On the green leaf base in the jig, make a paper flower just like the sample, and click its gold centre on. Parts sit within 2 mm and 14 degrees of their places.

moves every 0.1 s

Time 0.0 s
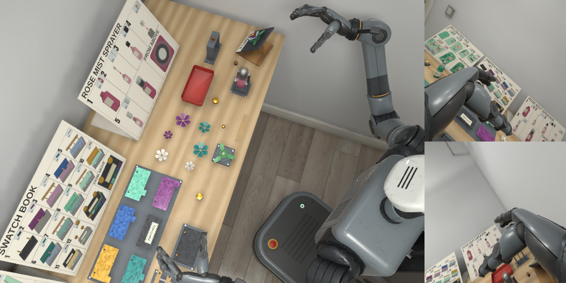C572 R571753419411518457454472584096t517487622i529606624m506607625r482607621e653820369 L481763264467520592594502533096t517513622i529394624m506393625r482393621e580806188

hold
R500498500 L500498500
R500492500e500492500 L500492500e500492500
R500484500e500483500 L500484500e500483500
R500477500e500478501 L500477500e499478500
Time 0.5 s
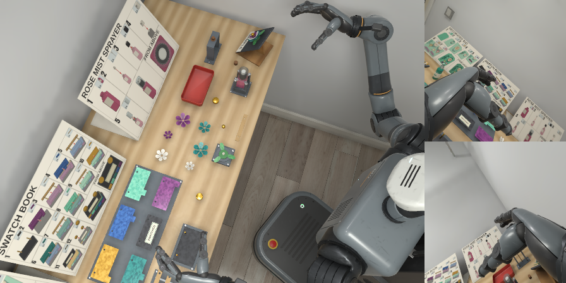C572 R571748419411518457454472584096t517487622i529606624m506607625r482607621e653816370 L481758264467520592594502533096t517513622i529394624m506393625r482393621e580803188

R501474500e500476503 L500474500e496477499
R500476500e500477502 L500475500e497478499
R500478500e500478501 L500477500e499479500
R500479500e500479500 L500479500e500479500
R500479500e500479500 L500480500e501479500
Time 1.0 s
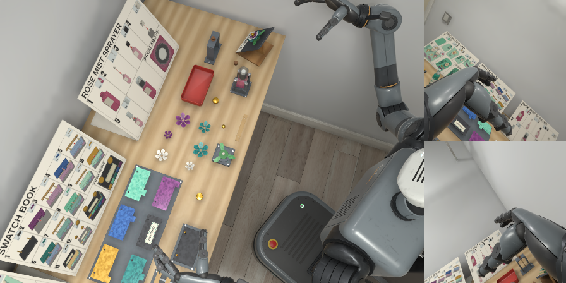C572 R571735419411518457454472584096t517487622i529606624m506607625r482607621e653804370 L481745264467520592594502533096t517513622i529394624m506393625r482393621e578791187

R500479500e500479500 L500480500e501479500
R500481500e500480499 L500481500e502480501
R500486500e500482495 L500485500e506481502
R500493500
hold
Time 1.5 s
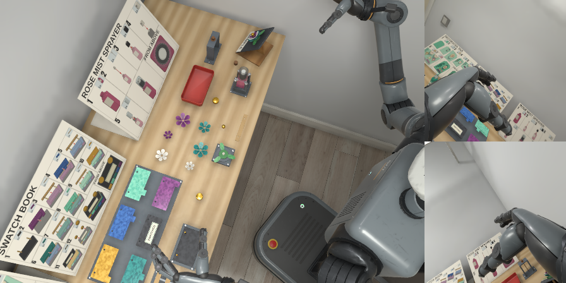C572 R571728419411518457454472584096t517487622i529606624m506607625r482607621e653794369 L481738264467520592594502533096t517513622i529394624m506393625r482393621e580781188

R500500500
L500499500
hold
hold
B501500509
B504500524
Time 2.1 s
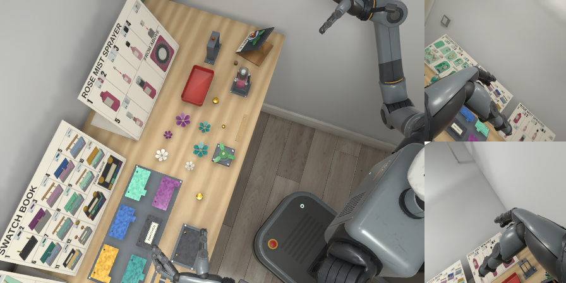C572 R570728419412518457453472584096t517487622i529606624m506607625r482607621e653795370 L481738264466520592594502534096t517513622i529394624m506393625r482393621e580781188

R498500500 L499500499 B508500543
B510500557
R496500499 L498501499 B511501565
B511501565
B510501559
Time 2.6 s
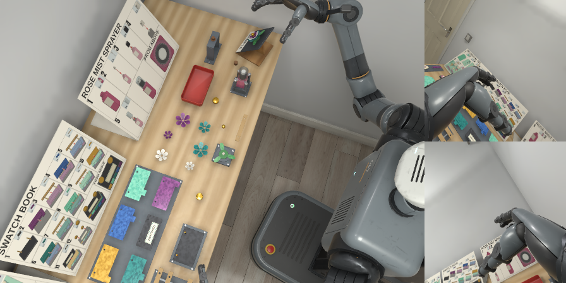C572 R537728408422519440437472573096t517487622i529606623m506607625r482607621e628795377 L482738238448520583585502552096t517513622i529394623m506393625r482393621e595781184

B508500546
R502500501 B505500530
B502500513
R503500502 L500499502
hold
